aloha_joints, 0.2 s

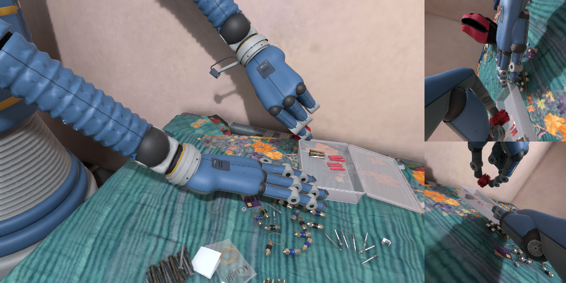R joints 83 -3 33 51 4 21 -43, 915 43 425, 33 12 -94, 87 34 35, 46, tips 92 165 118, 47 230 151, 8 245 163, -31 231 155. L joints 105 -8 -14 65 -52 30 -4, 984 234 581, 63 28 -73, -45 89 -4, 13, tips 27 -48 198, 29 -102 200, 11 -72 101, -19 -69 90. Torso joints 13. Camera 994 -450 962, -30 78 -56, 93 37 2
[1.828, -0.138, -0.242, 1.132, -0.909, 0.524, -0.076, 0.09, 0.027, -0.048, 0.198, 0.029, -0.102, 0.200, 0.011, -0.072, 0.101, -0.019, -0.069, 0.090, 1.452, -0.058, 0.579, 0.893, 0.070, 0.370, -0.754, 0.30, 0.092, 0.165, 0.118, 0.047, 0.230, 0.151, 0.008, 0.245, 0.163, -0.031, 0.231, 0.155, 0.013]

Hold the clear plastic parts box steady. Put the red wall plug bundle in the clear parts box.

[1.711, -0.148, -0.333, 0.845, -1.260, 0.450, 0.289, 0.00, 0.029, -0.060, 0.195, 0.030, -0.090, 0.197, 0.011, -0.072, 0.101, -0.019, -0.069, 0.090, 1.457, -0.061, 0.572, 0.893, 0.084, 0.363, -0.759, 0.30, 0.093, 0.166, 0.118, 0.047, 0.228, 0.154, 0.008, 0.245, 0.163, -0.031, 0.232, 0.155, 0.011]
